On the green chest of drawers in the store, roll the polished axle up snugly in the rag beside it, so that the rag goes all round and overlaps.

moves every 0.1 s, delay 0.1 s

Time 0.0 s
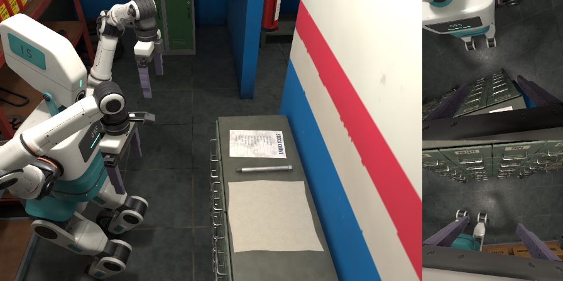C545 R441684404500600500483500402128e377644375 L450667490500600500517500599128e409636542

hold
B500500495
B500500481
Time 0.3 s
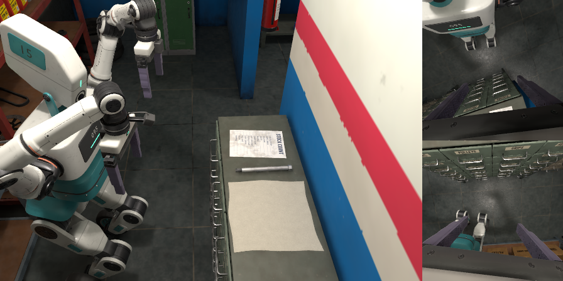C545 R441684404500600500482500402128e377644375 L450667490500600500518500598128e409636542

B500500464
R499500499 B500500449
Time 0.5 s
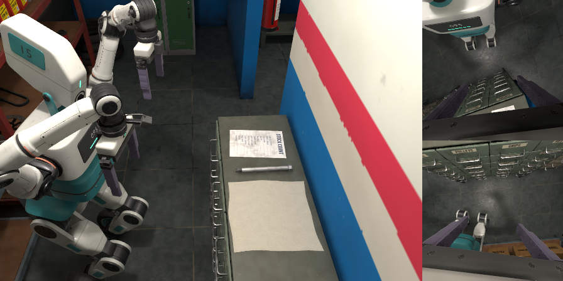C545 R437684400500600500477500403128e372644374 L451667485500600500523500597128e412636539

R499500499 L500500498 B500500440
R499500499 B500500436
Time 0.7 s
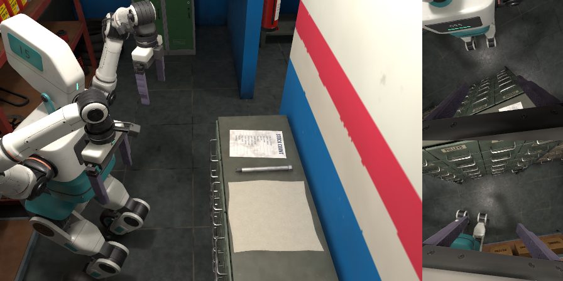C545 R429684393500600500468500405128e362644373 L451667477500600500531500595128e418636534

B500500439
B500500448
